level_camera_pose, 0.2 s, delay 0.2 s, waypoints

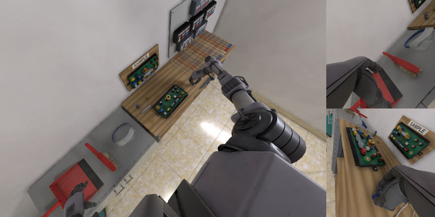R 270 812 558, 0 100 0, -100 0 3, 14, tips 15 30 125, 21 59 126, 5 60 126, -11 40 65, -27 37 59. L -385 691 -212, -9 100 -1, 63 5 -78, 96, tips 15 12 123, 26 -105 124, 5 -106 125, -16 -106 122, -40 -102 103. Base. Camera 1666, 0 93 36, 100 0 0
R568703390500600500400500503014t500500500i500500500m500500500r500500500l500500500 L404673197491600499563505422096t500500500i500500500m500500500r500500500l500500500 B500500500

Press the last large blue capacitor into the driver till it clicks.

R568703390500600500400500503000t503526490i499487495m500489494r500500497l500500497 L404673197491600498563505423096
